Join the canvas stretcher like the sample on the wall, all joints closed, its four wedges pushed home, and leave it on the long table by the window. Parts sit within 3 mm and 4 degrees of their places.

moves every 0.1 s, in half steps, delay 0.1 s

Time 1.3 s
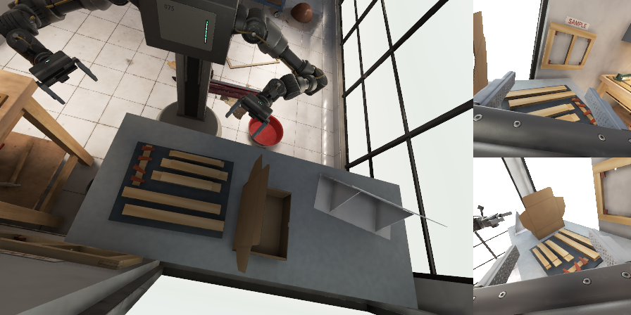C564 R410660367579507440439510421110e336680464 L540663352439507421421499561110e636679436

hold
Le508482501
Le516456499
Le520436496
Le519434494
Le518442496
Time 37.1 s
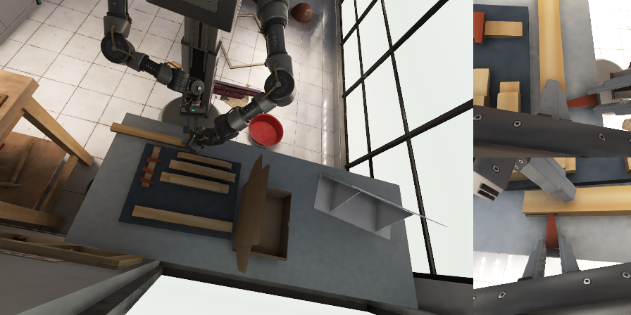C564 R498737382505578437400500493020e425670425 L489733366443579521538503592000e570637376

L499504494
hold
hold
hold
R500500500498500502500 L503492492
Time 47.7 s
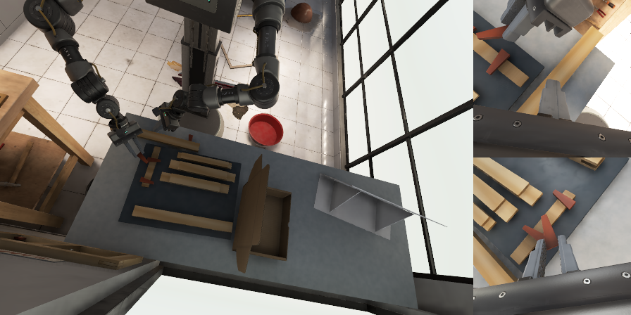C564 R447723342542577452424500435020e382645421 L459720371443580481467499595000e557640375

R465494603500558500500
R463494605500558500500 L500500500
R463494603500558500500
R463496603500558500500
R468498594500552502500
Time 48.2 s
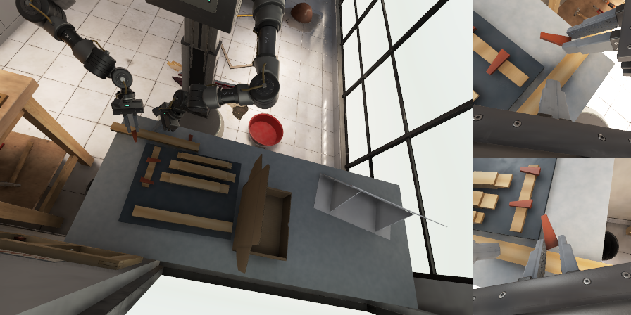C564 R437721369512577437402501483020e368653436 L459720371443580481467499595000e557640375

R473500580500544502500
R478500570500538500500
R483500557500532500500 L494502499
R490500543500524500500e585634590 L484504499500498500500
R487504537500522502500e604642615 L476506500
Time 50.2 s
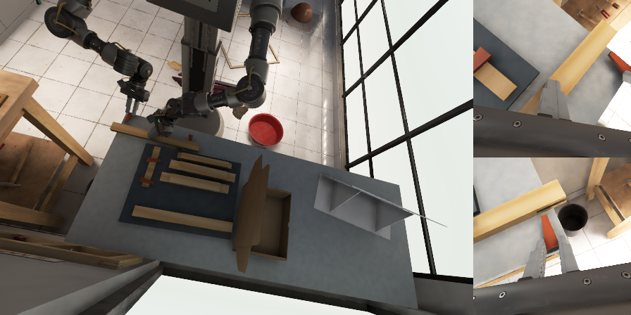C564 R426736398475576440408500538020e377669444 L452733370442579478466501594000e548650380

hold
hold
R496502496
R497504494
R497502492
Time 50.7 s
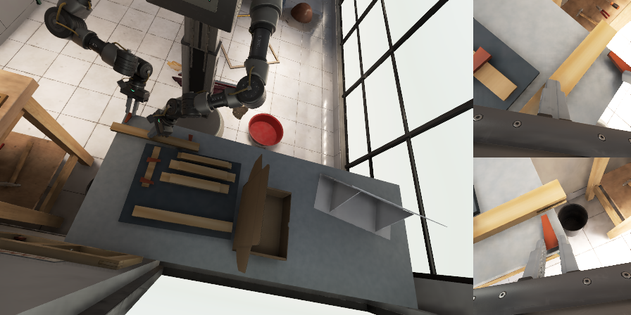C564 R426736397475576440407500538020e377669444 L452733370442579478466500594000e548650380

R499502494
hold
hold
hold
R499502494
R497504492500500498500
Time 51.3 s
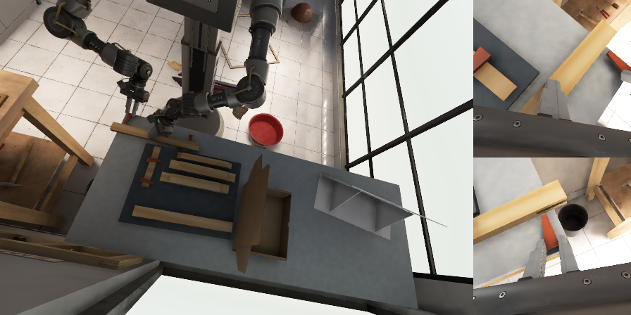C564 R426736397475576440407500538020e377668443 L452733370442579479466500594000e548650380

R497506490
R495508490
R495506490502500498500
R495504488
R495502486
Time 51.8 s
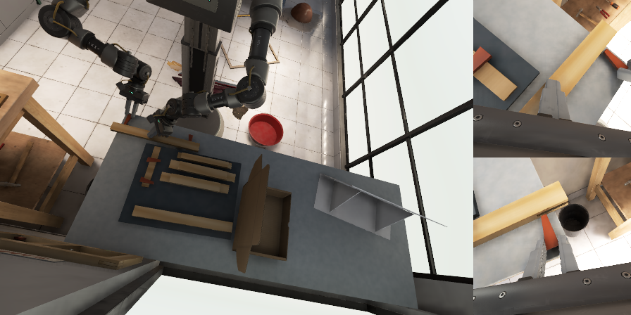C564 R425737395476576440407501538020e377664438 L452733370442579479466500594000e548650380

R495502484
R495502484
R495502484
R496500482
R496502480e504478474
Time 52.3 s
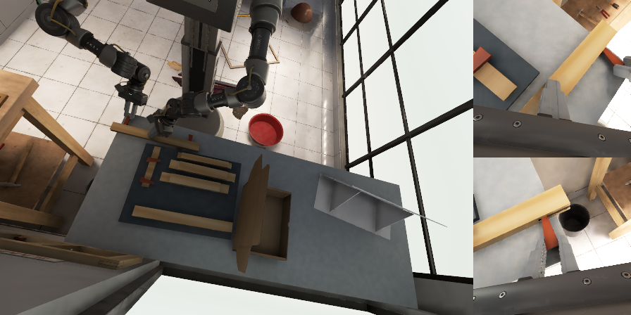C564 R425737393477577440407501538020e377660435 L452733370442579478466501594000e548650380

R496502478498500500500e506474474
R496500478e504478478
R496500478
R496500478
R496500480
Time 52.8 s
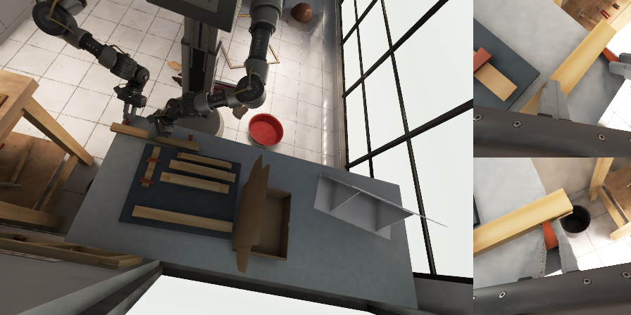C564 R424737390477577440407501538020e377657431 L451733370442579478465501594000e548650380

hold
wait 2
R499500492
R498500496498500500510
hold
hold
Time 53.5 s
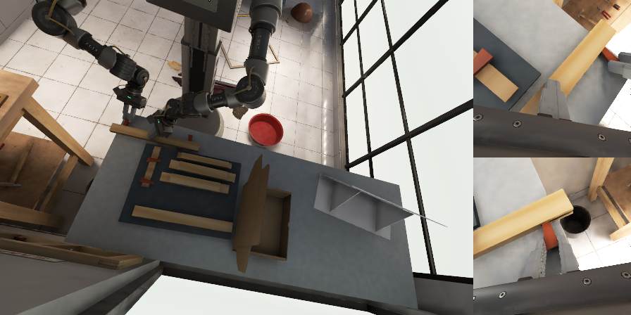C564 R424737389477577440407501538025e378656430 L451733369442578478465501594000e548650380

hold
R500496500 L503520506
R502476500 L503500506
R502454498502500500525 L503478506504502496540
R500450498500498500500 L506464505502502496540
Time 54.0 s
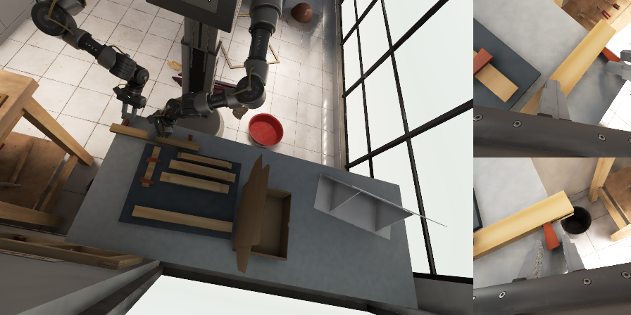C564 R424735389477576440407502537030e377657432 L452733369443579478465501594000e548650380

R506456499500494500500e510556547 L506460501500502498540
R508464497498494500500e512572571 L508468499500502500531
R506468497500494500500e524594598 L508472497
R496472498500494502500e520578590 L510474495500502500500
R501478494498488502500e479494516 L517480491500504500500
